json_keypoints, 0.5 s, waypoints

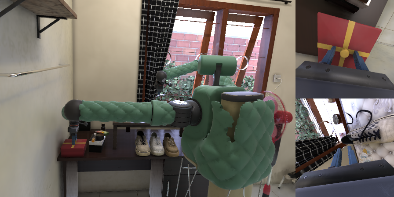R 697 -23 1182, 62 -34 -71, -62 34 -71, 20. L 777 662 807, 0 0 -100, -94 35 0, 56. Base. Camera -768 944 1457, 85 -50 -19, -50 -87 6
{"right": {"points": [622.5, 18.6, 1267.2, 709.0, -29.6, 1196.5, 684.6, -16.0, 1168.4]}, "left": {"points": [777.1, 661.6, 927.3, 741.6, 674.9, 807.3, 812.4, 648.2, 807.3]}, "base": [0.0, 0.0, 0.000]}

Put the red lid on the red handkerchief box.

{"right": {"points": [621.9, 18.4, 1267.5, 708.3, -29.7, 1196.8, 683.9, -16.1, 1168.8]}, "left": {"points": [720.9, 636.8, 1051.3, 685.3, 650.2, 931.3, 756.2, 623.4, 931.2]}, "base": [-0.1, 0.0, 0.000]}
